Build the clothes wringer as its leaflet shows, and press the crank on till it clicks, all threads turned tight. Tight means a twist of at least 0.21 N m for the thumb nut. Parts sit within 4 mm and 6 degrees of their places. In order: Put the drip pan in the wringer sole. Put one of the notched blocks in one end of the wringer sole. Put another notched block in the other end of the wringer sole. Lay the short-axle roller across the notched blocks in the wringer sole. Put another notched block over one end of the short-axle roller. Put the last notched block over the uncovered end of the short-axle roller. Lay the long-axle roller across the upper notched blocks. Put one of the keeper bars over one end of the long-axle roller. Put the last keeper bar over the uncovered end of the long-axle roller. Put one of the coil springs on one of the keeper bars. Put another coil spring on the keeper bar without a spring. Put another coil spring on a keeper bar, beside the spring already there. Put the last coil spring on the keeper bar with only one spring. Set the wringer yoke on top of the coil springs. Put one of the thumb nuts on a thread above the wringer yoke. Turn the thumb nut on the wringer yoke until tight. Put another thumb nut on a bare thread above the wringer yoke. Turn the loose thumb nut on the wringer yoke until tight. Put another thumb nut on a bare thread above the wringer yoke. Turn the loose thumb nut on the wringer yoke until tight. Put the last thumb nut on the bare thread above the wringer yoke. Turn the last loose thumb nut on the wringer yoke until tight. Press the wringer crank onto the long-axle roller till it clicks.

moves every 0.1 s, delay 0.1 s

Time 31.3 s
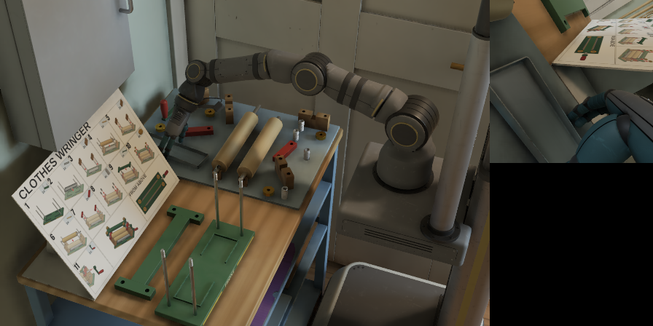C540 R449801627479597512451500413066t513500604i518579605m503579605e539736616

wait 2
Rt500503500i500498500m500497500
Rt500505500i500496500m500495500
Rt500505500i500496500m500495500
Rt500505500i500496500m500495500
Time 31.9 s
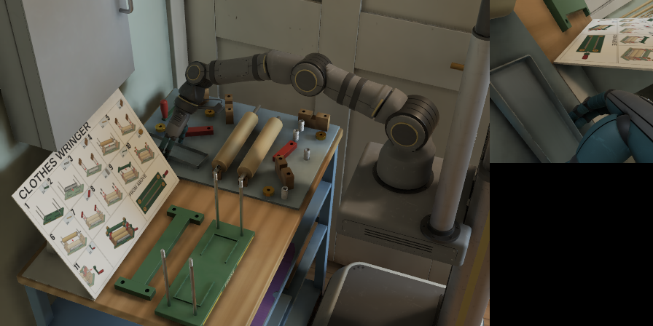C540 R449802627479597512451500413062t513502604i518577605m504576605e539736616

Rt500505500i500496500m500495500
Rt500505500i500495500m500495500
Rt500499500i500495500m500501500
Rt500502500i500499500m500499500
Rt500508500i500497500m500498500
Rt500515499i500494500m500495499
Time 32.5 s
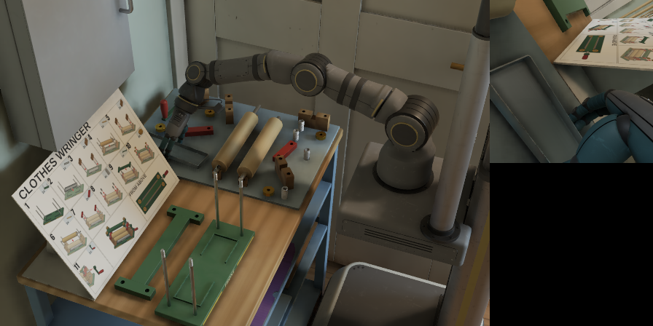C540 R449802627479597512451500413053t513507604i518572605m504572605e539736616

Rt501516499i500492500
R501496500i500491500m500494499
R501492500
R502481497500502500500
R505470493500503500500
R510457484500507500500
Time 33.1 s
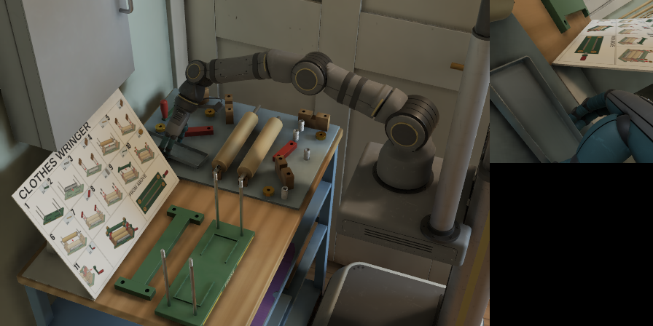C540 R449800626479597512450500413051t513508605i518571606m504572605e539735616

R516448475500510500500
R522442464500515500500
R527441454500518500500
R530443446500522500500
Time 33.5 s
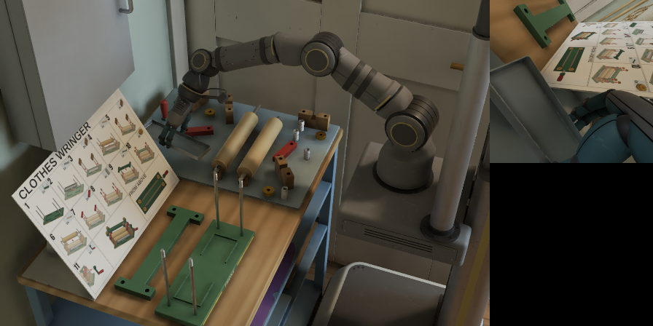C540 R452787620480597514443500418051t513508605i518571606m504572605e545717612

R532445440499523500500
R532447438499525499500
R530447436499525499500
R527449435500526499500
